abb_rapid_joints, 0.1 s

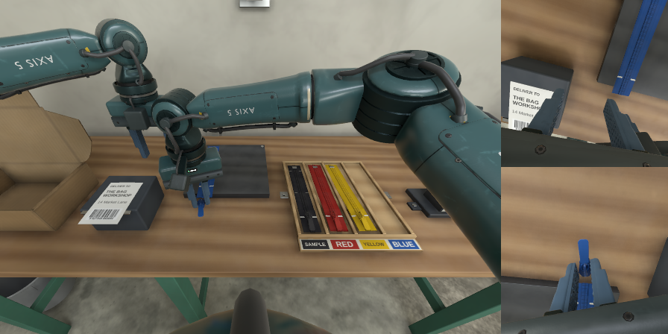R joints 106 -6 -102 78 -71 81 -118, 408 113 859, 0 -1 -100, -33 94 -1, 17. L joints 112 43 -99 94 -73 97 53, 476 208 945, -1 1 -100, 4 -100 -1, 52. Torso joints 253. Base. Head 0 39. Camera 115 0 1192, 78 0 -63, 0 -100 0
T_ROB_R: MoveAbsJ [106.5,-6.4,-102.0,78.3,-70.8,80.9,-117.8], vmax, fine, tool0;
T_ROB_R: g_MoveTo 16.7;
T_ROB_L: MoveAbsJ [112.4,42.5,-98.5,93.8,-73.4,96.6,52.9], vmax, fine, tool0;
T_ROB_L: g_MoveTo 52.2;
Set_torso [253.1];
Set_base [0.0,0.0,0.0];
Set_head [-0.1,39.0];

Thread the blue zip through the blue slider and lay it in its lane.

T_ROB_R: MoveAbsJ [105.6,-7.5,-102.8,74.3,-70.6,80.8,-114.2], vmax, fine, tool0;
T_ROB_R: g_MoveTo 13.9;
T_ROB_L: MoveAbsJ [108.6,34.4,-98.9,84.7,-75.3,93.4,52.0], vmax, fine, tool0;
Set_base [0.0,0.1,0.0];
Set_head [0.0,38.9];
